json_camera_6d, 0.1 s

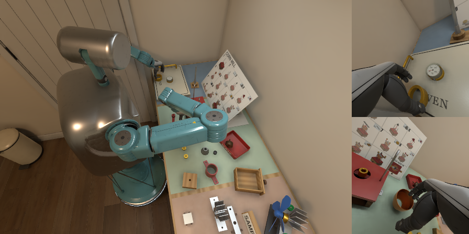R 73 25 914, 4 59 81, 98 15 -15, 72, tips 15 3 124, 21 90 125, 4 90 126. L -123 -321 1237, 4 59 81, -50 71 -49, 71, tips 15 -4 125, 21 -89 126, 4 -89 125. Base. Camera 1666, -4 -59 -81
{"right": {"position": [0.073, 0.025, 0.914], "rotation": [0.214, -0.796, 0.567, 0.976, 0.153, -0.153], "gripper": 0.072, "thumb": [0.015, 0.003, 0.124], "index": [0.021, 0.090, 0.125], "middle": [0.004, 0.090, 0.126]}, "left": {"position": [-0.123, -0.321, 1.237], "rotation": [0.866, 0.385, -0.318, -0.498, 0.714, -0.492], "gripper": 0.071, "thumb": [0.015, -0.004, 0.125], "index": [0.021, -0.089, 0.126], "middle": [0.004, -0.089, 0.125]}, "base": [0.000, 0.000, 0.000]}

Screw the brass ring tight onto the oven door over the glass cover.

{"right": {"position": [0.073, 0.025, 0.914], "rotation": [0.214, -0.795, 0.567, 0.976, 0.153, -0.154], "gripper": 0.072, "thumb": [0.015, 0.003, 0.124], "index": [0.021, 0.090, 0.125], "middle": [0.004, 0.090, 0.126]}, "left": {"position": [-0.135, -0.324, 1.239], "rotation": [0.867, 0.385, -0.317, -0.498, 0.713, -0.494], "gripper": 0.071, "thumb": [0.015, -0.004, 0.125], "index": [0.021, -0.090, 0.126], "middle": [0.004, -0.089, 0.125]}, "base": [0.000, 0.000, 0.000]}
